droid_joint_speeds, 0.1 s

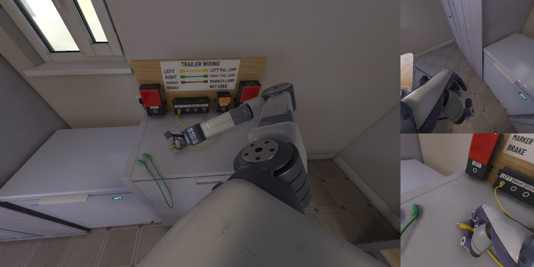R joints 52 81 -83 127 -160 53 -66, 467 -328 -5, 21 31 -93, 83 -56 0, 0, tips 18 36 105, 18 59 106, 7 45 63, -10 42 56, -22 42 51. L joints 29 84 -21 128 67 -75 86, 473 349 174, 11 -38 -92, -81 -57 14, 10, tips 17 -29 107, 17 -65 108, 7 -44 74, -10 -40 66, -21 -39 60. Torso joints 872. Base. Head -53 46. Camera 98 -64 545, 42 -56 -72, -80 -60 0

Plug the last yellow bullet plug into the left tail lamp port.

[0.06, 0.03, 0.04, 0.04, 0.12, 0.04, -0.08, 1.00, 0.000, 0.000, 0.000, 0.000, 0.000, 0.000, 0.000, 0.000, 0.000, 0.000, 0.000, 0.000, 0.000, 0.000, 0.000, 0.00, 0.00, 0.00, 0.00, 0.00, 0.00, 0.00, 0.89, 0.000, 0.000, 0.000, 0.000, 0.000, 0.000, 0.000, 0.000, 0.000, 0.000, 0.000, 0.000, 0.000, 0.000, 0.000, 0.000, 0.000, 0.000, 0.00, 0.00, 0.00]
